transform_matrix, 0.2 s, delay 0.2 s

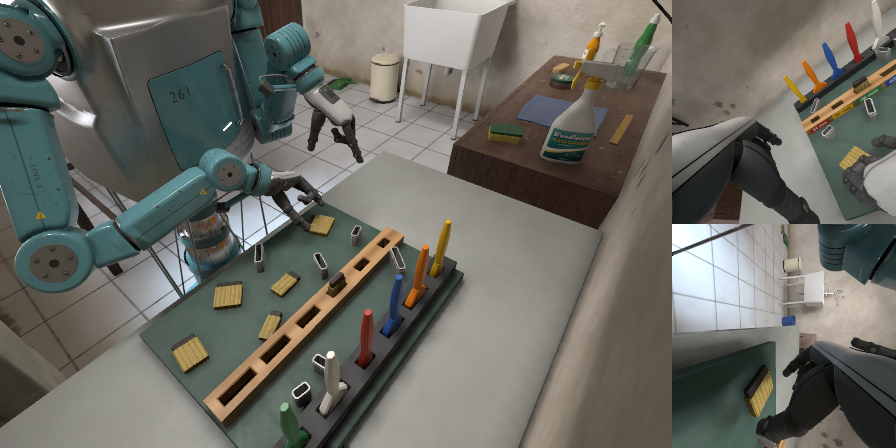R 387 0 63, 67 9 -74, -13 99 0, 46, tips 15 5 124, 15 88 125, 6 44 74. L 400 88 172, 0 0 -100, -100 0 0, 72, tips 15 12 123, 16 -106 124, 6 -44 74. Base. Camera 714 -502 562, -35 66 -67, 89 45 -3
right matrix: -0.730 -0.132 0.671 0.387 -0.096 0.991 0.090 0.000 -0.677 0.001 -0.736 0.063; gripper: 0.046; thumb: 0.015 0.005 0.124; index: 0.015 0.088 0.125; middle: 0.006 0.044 0.074
left matrix: 0.000 -1.000 -0.002 0.400 -1.000 0.000 0.001 0.088 -0.001 0.002 -1.000 0.172; gripper: 0.072; thumb: 0.015 0.012 0.123; index: 0.016 -0.106 0.124; middle: 0.006 -0.044 0.074
base: 0.000 0.000 0.000

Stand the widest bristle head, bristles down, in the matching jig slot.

right matrix: -0.739 -0.149 0.657 0.383 -0.108 0.989 0.103 0.005 -0.665 0.005 -0.747 0.062
left matrix: -0.001 -1.000 -0.002 0.400 -1.000 0.001 0.000 0.088 0.000 0.002 -1.000 0.172; middle: 0.007 -0.043 0.075
